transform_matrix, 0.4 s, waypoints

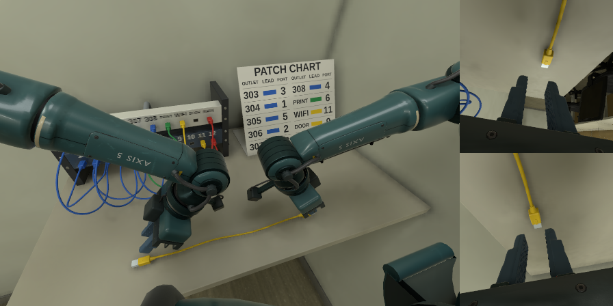R 325 -289 55, 1 -53 -85, 100 1 1, 23. L 341 76 68, 5 64 -77, -100 8 0, 23. Base. Head -17 39. Camera 111 -25 445, 74 -23 -63, -30 -95 0
right matrix: -0.005 1.000 0.009 0.325 0.847 0.009 -0.531 -0.289 -0.531 0.005 -0.847 0.055; gripper: 0.023
left matrix: -0.061 -0.997 0.048 0.341 -0.763 0.077 0.642 0.076 -0.644 0.002 -0.765 0.068; gripper: 0.023
base: 0.000 0.000 0.000
head: -0.301 0.681

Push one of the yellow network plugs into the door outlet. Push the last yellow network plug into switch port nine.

right matrix: -0.005 1.000 0.009 0.326 0.847 0.009 -0.531 -0.289 -0.531 0.005 -0.847 0.055
left matrix: -0.001 -1.000 -0.006 0.330 -0.759 -0.003 0.651 0.085 -0.651 0.005 -0.759 0.057
